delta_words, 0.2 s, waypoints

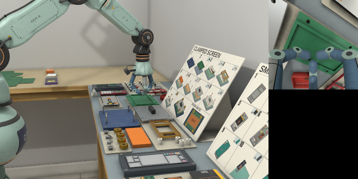R 35 362 1407, 0 100 0, -19 0 98, 14, tips 0 -15 132, 13 8 132, -13 7 132. Base. Camera 410, 0 24 97, 100 1 0

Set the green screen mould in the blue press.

R right 0 ccw 1 open 61t500461517i536520518m465521518 B500500500
